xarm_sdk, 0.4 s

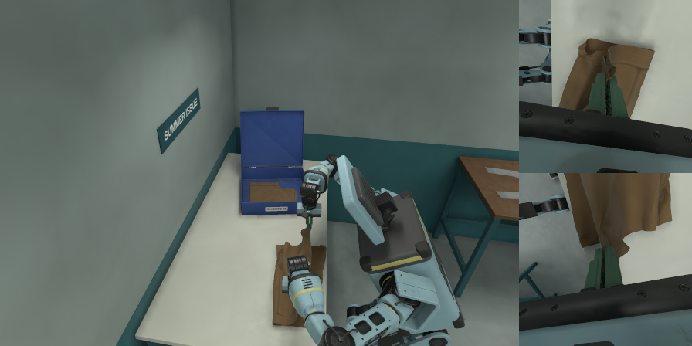R 409 -174 194, -8 0 -100, 100 4 -8, 2. L 435 208 127, -6 -1 -100, 100 2 -6, 4. Base. Camera 444 1058 1292, 14 -82 -55, -99 -17 1
right.set_servo_cartesian([409.2, -174.4, 193.9, -175.4, -0.3, 92.0])
right.set_gripper_position(18)
left.set_servo_cartesian([434.6, 208.3, 126.7, -176.8, 0.3, 90.9])
left.set_gripper_position(33)
base.move(0.0, 0.0, 0.0)

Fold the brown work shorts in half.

right.set_servo_cartesian([454.6, -169.6, 220.5, -178.8, -0.3, 91.4])
right.set_gripper_position(15)
left.set_servo_cartesian([462.4, 209.9, 141.0, -179.1, 0.2, 90.9])
left.set_gripper_position(11)
